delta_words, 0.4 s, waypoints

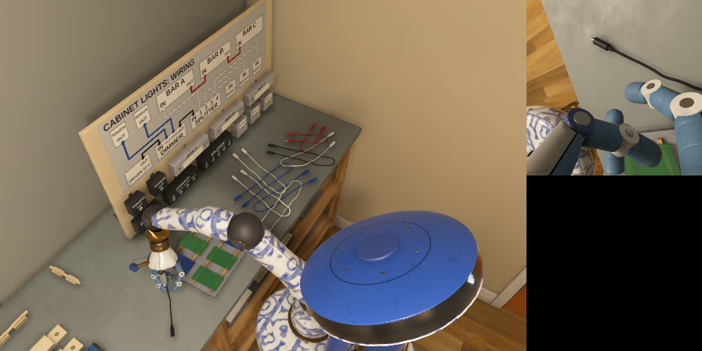R -307 1246 597, 9 85 -51, -2 51 86, 29, tips 0 29 102, 16 10 146, -16 10 147. Base. Camera 1360, 0 76 65, 100 0 0

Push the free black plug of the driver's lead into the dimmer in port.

R left 2 down 43 near 47 tipnear 5 ccw 8 tipleft 3 open 1t500500500i500500500m500500500
